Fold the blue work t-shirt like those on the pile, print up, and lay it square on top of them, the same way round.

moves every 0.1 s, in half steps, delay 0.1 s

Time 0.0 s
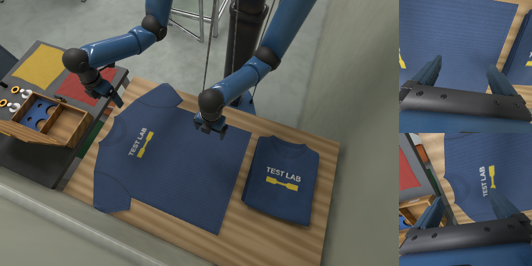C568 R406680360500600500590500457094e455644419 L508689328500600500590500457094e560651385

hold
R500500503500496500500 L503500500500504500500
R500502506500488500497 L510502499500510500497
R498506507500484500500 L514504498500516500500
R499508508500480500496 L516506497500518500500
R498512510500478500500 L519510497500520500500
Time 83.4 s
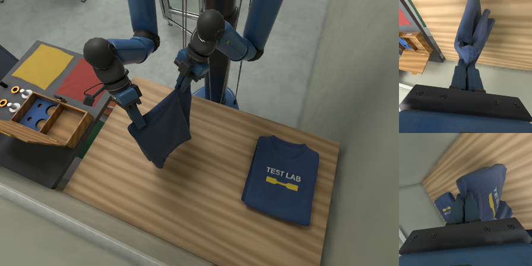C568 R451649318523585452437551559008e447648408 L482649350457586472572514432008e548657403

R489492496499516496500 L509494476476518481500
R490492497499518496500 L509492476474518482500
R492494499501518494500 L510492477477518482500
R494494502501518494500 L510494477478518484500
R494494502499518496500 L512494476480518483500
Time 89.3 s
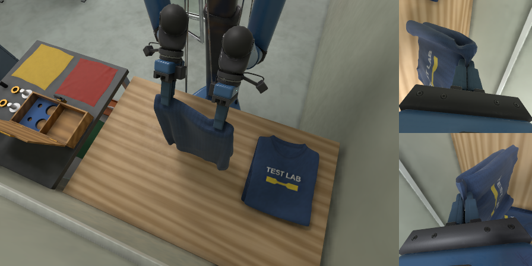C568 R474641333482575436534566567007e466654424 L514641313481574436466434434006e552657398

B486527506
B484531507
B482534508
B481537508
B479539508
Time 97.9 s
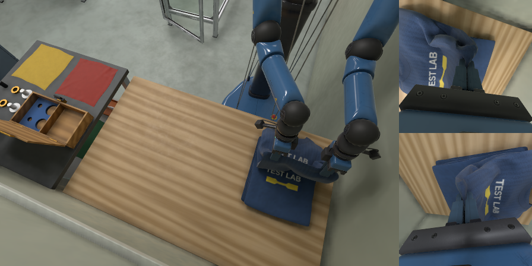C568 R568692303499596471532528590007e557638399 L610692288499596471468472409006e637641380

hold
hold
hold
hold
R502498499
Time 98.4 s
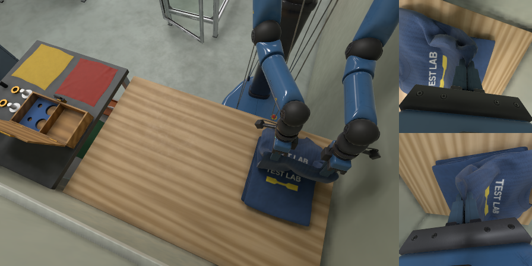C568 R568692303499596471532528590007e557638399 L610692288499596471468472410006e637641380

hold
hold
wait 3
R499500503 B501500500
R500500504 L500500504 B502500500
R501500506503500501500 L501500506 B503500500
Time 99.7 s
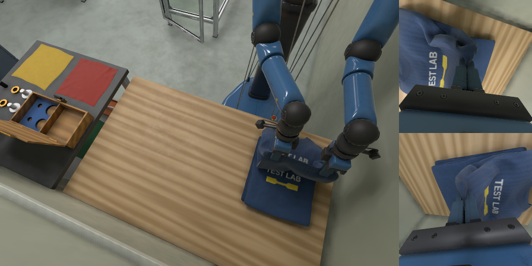C568 R568692303499596471532527591007e557639399 L610692288499596471468472410006e637642380

R502500515 L504500516 B507500501
R503500519 L503500517 B509500500
R504498520 L503500519 B510500500
R504500520 L504500520 B510499501
R504500520 L504500520 B511499501
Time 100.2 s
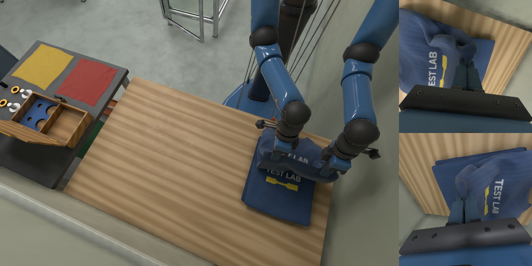C568 R568692303499596471532527591007e556643398 L610692288499596471468472410006e637646380

R504500523 L504500523 B512500500
R505500525 L505500525 B512500500
R507500526 L506500527 B513500501
R507500528 L506500527503502501500 B514500501
R506498527 L506500527 B514500500
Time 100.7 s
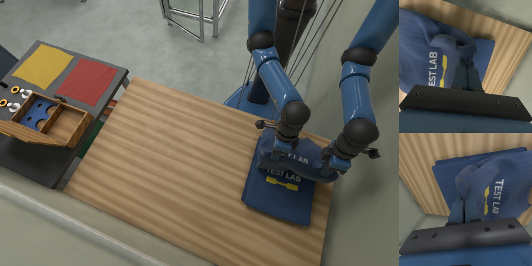C568 R568692303499596471532527591007e554645398 L610692288499596471468472409006e638648380

R506500527 L506500527500500500500 B514500500
R505500529500502500500 L505500529 B515500501
R507500533 L506498531 B516500501
R507500533 L507498533 B516500501
R506500531 L506500531 B516500501
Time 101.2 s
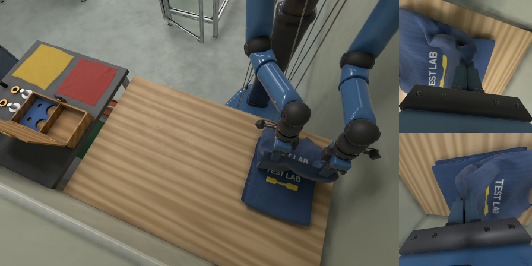C568 R568692303499596471532528590007e552649397 L610692288499596471468472409006e638651379

R506500531 L506502531 B516499500
R507498533 L507500533 B517499500
R507500533 L507500533 B517500501
R507500533 L507500533 B517500501
R507500533 L508500532 B516500501
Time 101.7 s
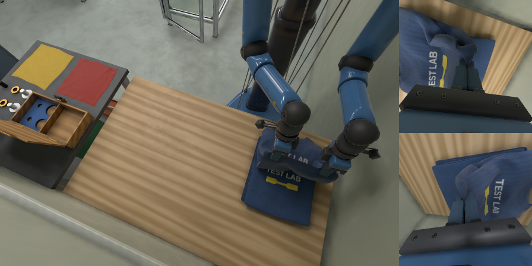C568 R568692303499596471532528591007e550652396 L610692288499596471468472409006e639654378

R507500535 L508500532 B516500501
R507500535 L506500533502502499500 B517500501
R506500533 L506498533 B517500500
R505500531 L505500531 B517500500
R506500533 L505500531500500500500 B517499501
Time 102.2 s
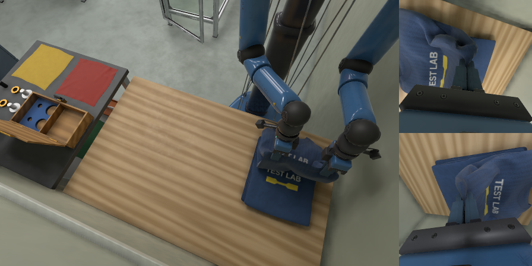C568 R568692303499596471532528591007e546655394 L610692288499596471467473409006e639656377

R507498530 L506500531 B516499501
R505500531 L506500533 B515500501
R506500533 L506498533 B515500501
R508498532500502500500 L507500530 B515500500
R506500528 L506500528 B515500500
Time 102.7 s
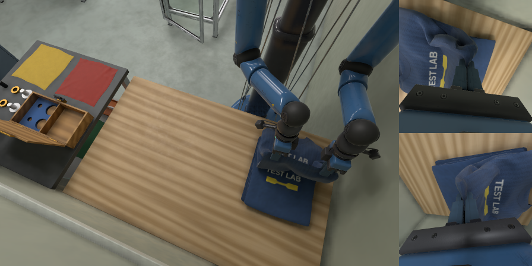C568 R568692303499596471532528591007e543656393 L610692288499596471468472409006e640657376

R505500527 L505500527 B514500501
R504500525 L504500525 B514500501
R504500525 L504500525 B513500500
R504500525 L506498524 B513500500
R504500525 L506500524 B512500501
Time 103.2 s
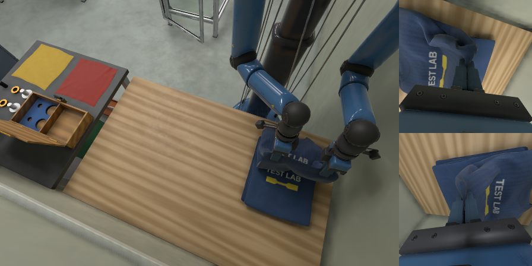C568 R568692303499596471532528590007e539657391 L610692288499596471468472409006e641657375

R506498524 L505500522 B511500501
R504498520 L504500520 B510499500
R503500519 L503498519 B510499500
R502500517 L502500517500502500500 B509500501
R504500516 L501500515 B508500501
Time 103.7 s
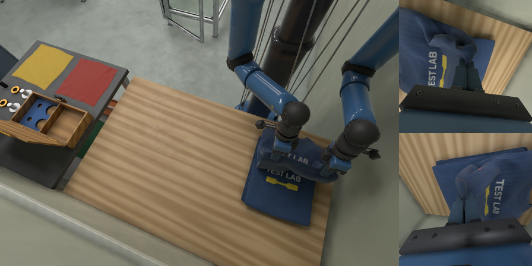C568 R568692303499596471532528591007e536657389 L610692288499596471468472409006e642657375

R504500516 L503500514 B507500500
R503498514 L505500513 B506500500
R503498510 L504498512 B505500500
R502500508 L501498511 B505500500
R500500509 L500500509 B504500500
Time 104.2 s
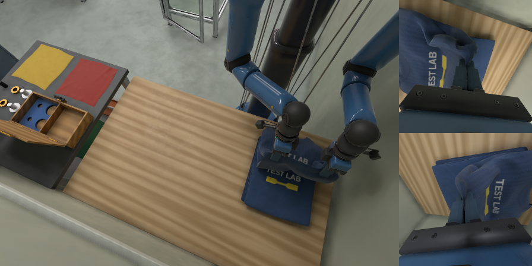C568 R568692303499596471532528591007e534657388 L610692288499596471468472410006e643657375

R501500506 L501500506 B503500500
hold
hold
R499498503
hold
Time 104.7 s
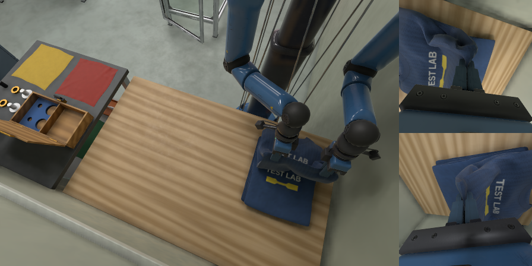C568 R568692302499596471532528591007e533657388 L610692288499596471467472410006e643657375

hold
R500500500 L500500500
hold
hold
hold
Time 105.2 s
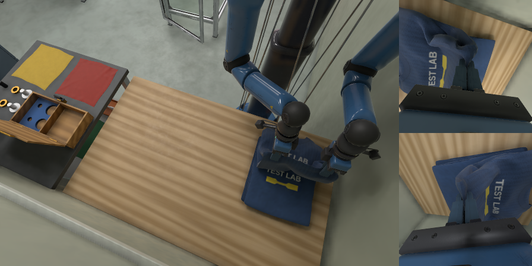C568 R568692303499596471532528591007e533657388 L610692288499596471467472410006e643657375

hold
R498502496 L498502496502500499500
R496506493502500499500 L498506492
R496510488504500498500 L496510488504500498500
R495512487504500498500 L495512487504500500500
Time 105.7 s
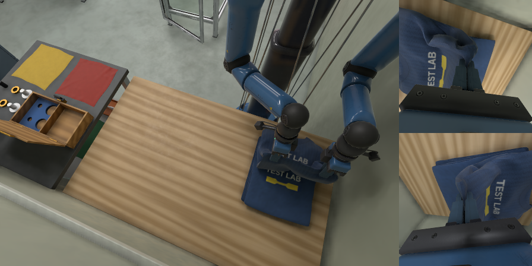C568 R567693301499596472532526591007e534657387 L610693286500596472467474409006e642657373

R495516482505500497500 L495514482504500500500
R493518479506500499500 L494518480505500497500
R492518477506500499500 L492520477507500496500
R491522475508502498500 L491522475508500498500
R490524473508502498500 L491524471508500498500
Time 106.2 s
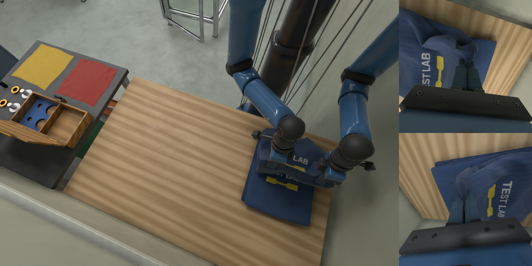C568 R566698296501597477533521592007e536657383 L608698281501597477467479408006e640657367

R489526472508500498500 L490526469508500498500
R490526469510500497500 L490526469510500497500
R489528467510500497500 L489528467510500497500
R488530465510500497500 L488530465511500499500
R488530465510500497500 L489530467511500499500
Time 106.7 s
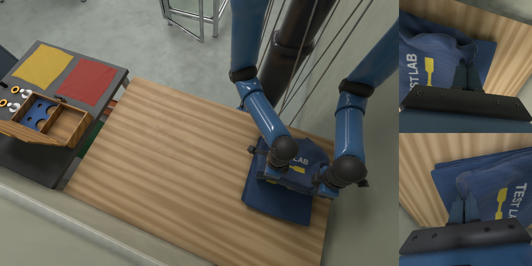C568 R563706288503599486533512593007e538656373 L605706272503599486467488406006e635657355

R488528465512500496500 L489528467510500497500
R488528465512500496500 L488528465512500496500
R488528465511500499500 L488528465512500496500
R489528467511500499500 L488528465512500496500
R489528467512500496500 L489528467510500497500
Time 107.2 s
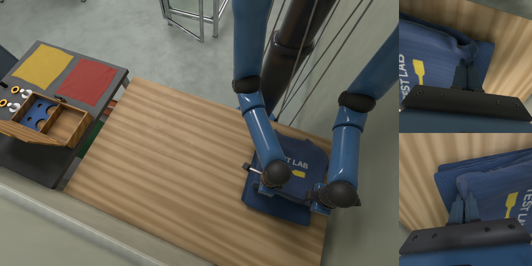C568 R559714278505600497533501594007e540652359 L602714263506600497467499406006e629654340

R490526469512500496500 L490526469511500499500
R491522471510500497500 L490524473511500499500
R490522473508500498500 L490522473510500497500
R492520477508500498500 L491518475508500498500
R493516479508500498500 L493516479508500498500
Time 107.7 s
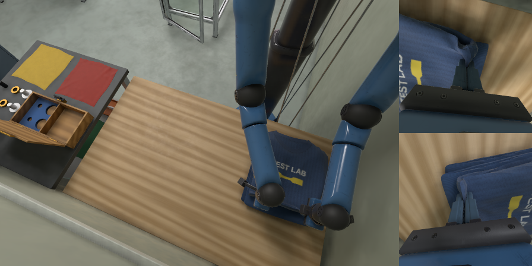C568 R557722270508599507533491594007e540646344 L599722254509599507467510406006e623647324

R494514480506500499500 L493516483505500497500
R494512485505500497500 L494512485504500498500
R496508488504500498500 L496508488504500500500
R496506493503500501500 L498506492504500500500
R498504496502500499500
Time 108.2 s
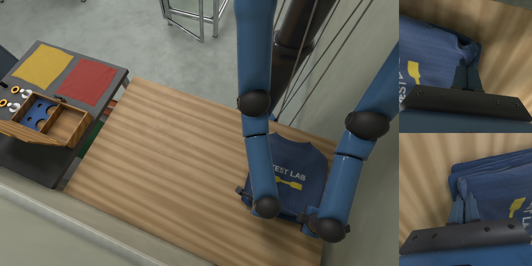C568 R555725265510599512533485593007e540638332 L598725250510599513467516407006e619639313

L499502498
L499502498
hold
hold
hold
R496502497 L497502499
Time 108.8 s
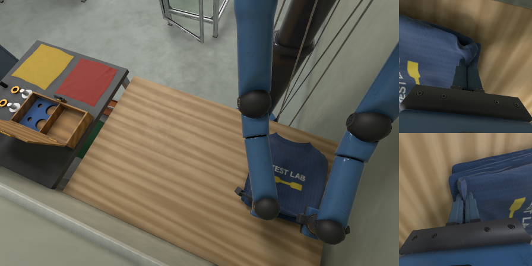C568 R555726265511599513533484593007e540637331 L598725250510599513467516407006e618637311

R495504498 L495504498
R492504498 L492506498
R490504498 L490506498
R492504498 L490506498
R493504499
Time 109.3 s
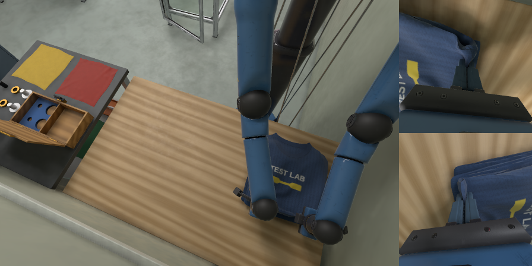C568 R554726265511599513533484593007e540636330 L596726250510599513467516407006e617636310

hold
L497504499
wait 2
R498502496498500501510 L499504498498500501511
R498502496496500502519 L498504496496500500520
R498500496495500503500 L496502497494500501500
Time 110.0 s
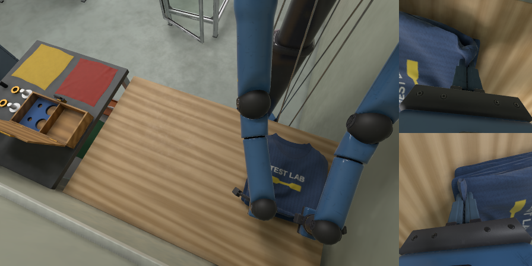C568 R553726265511599512533485593007e539636330 L596726250510599513467516407006e617635309

R497500495 L495502496495500503500
R497500495496500502500 L499502494495500503500
R496498493495500503500 L500498491494500501500
R497498490493500504500 L497498490494500501500
R496496484492500502500 L494496485493500504500
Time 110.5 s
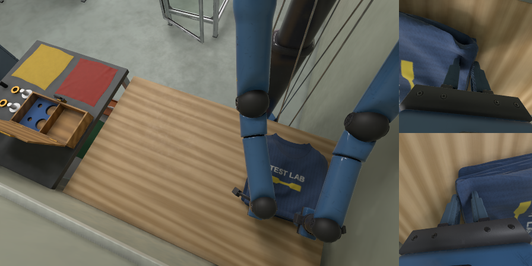C568 R552726263508599507533490594026e539638332 L595727248509599508466510406026e617638312

R493494479492500502500 L491494480491500505500
R491492475490500503503 L491492475490500503503
R490490478490500503500 L492488477492500502500
R492484481493500504510 L492482481492500502510
R493474488493500504500 L493474488490500503500
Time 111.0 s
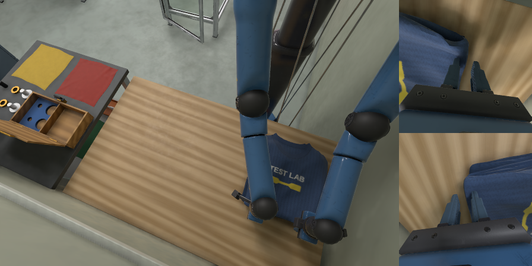C568 R550725257506600500533498594026e539638332 L593725242506600501466502406026e617637312

R496464493490500503512 L495466496491500505518
R497456504490500503500 L496458502493500504500
R498450510492500502509 L500450509492500502509
R501448515492500502500 L501446515490500503500
R503450519493500504500 L500450518492500502500
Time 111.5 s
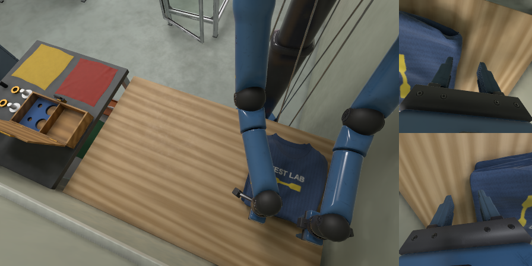C568 R549714256503600492534507594054e539643340 L592714241503600492466494406054e620643319

R502468512 L500470513496500502500
hold
R500500500500500500500
L501500497
hold
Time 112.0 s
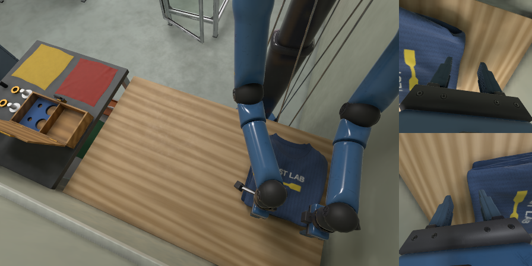C568 R550707259501599488533511594054e539646345 L592707244501599488466489406054e622646325

R501500502500500500503 L501498502500500500503
R499496512 L504494512
R497494524499500498505 L510490519498500501505
R495494534 L515490528
R496496543497500499504 L519490535499500503505
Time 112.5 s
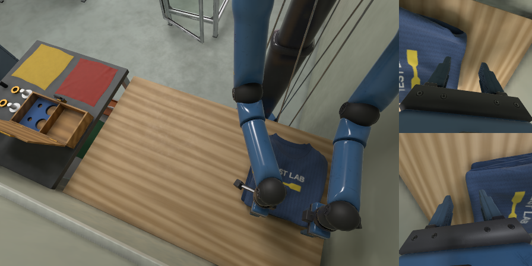C568 R549707261502599488534511594059e538648348 L593706246501599488466489406059e623648327

R495496550 L522490541
R492494557497500499505 L524488546499500503505
R490494562 L528488553
R491496568498498496506 L530490557499500503505
R491496573496498497500 L531490558
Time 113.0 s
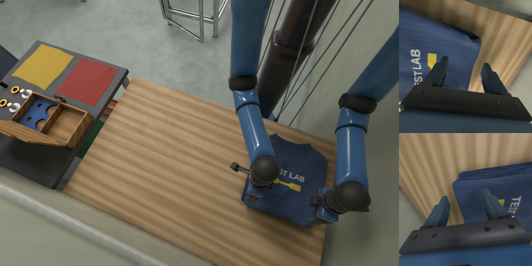C568 R547705276503599485534513593068e536654363 L599703258499599487467487407069e629653339

R489494574497500499505 L532488560500500504506
R489494574497500499500 L533490562500502504500
R489496574496500497505 L533490562499502503505
R491496573 L531490558499500503500
R491496568499500498505 L530492557499500503504
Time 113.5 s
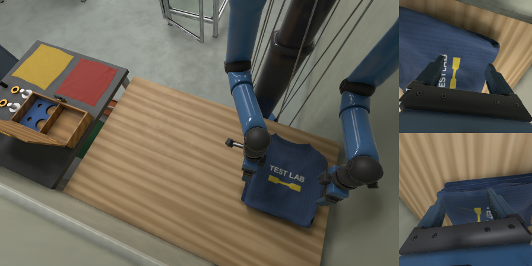C568 R545704296505598482533515593084e534657385 L608700274495599486466485407084e636657357

R491496564496500497500 L527494551499500503500
R492498557496500497503 L525494548499500503503
R493498551 L523494542
R494498544 L519494535501500502500
R495498534499498498500 L517496527501500502500
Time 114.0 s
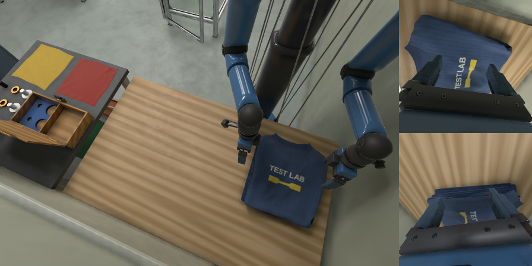C568 R542703313507598480534517593092e532656404 L616698288492599485467483407091e641657373

R495498525 L513498520
R499500514500500500500 L506498511
R500500504 L502498504500500500500
L500500500
hold
